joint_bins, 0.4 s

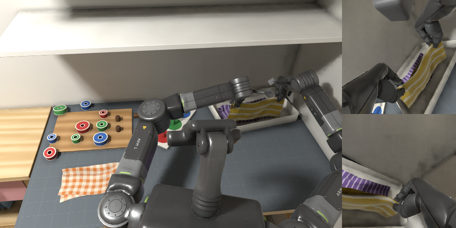R joints 116 40 -77 71 -109 66 -155, 750 -258 122, 18 2 -98, 98 13 18, 0, tips 14 30 124, 20 45 123, 5 45 125, -13 47 122, -28 49 110. L joints 120 -1 -80 68 53 -85 67, 674 -91 122, 18 0 -98, -98 1 -18, 0, tips 16 -34 124, 22 -47 125, 4 -48 125, -12 -47 122, -28 -49 109. Torso joints 98. Base. Camera -252 17 855, 73 13 -67, 19 -98 1

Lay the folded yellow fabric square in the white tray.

123 116 126 110 128 123 123 0 128 128 128 128 128 128 128 128 128 128 128 128 128 128 128 122 128 123 117 129 138 121 1 128 128 128 128 128 128 128 128 128 128 128 128 128 128 128 128 128 128 128
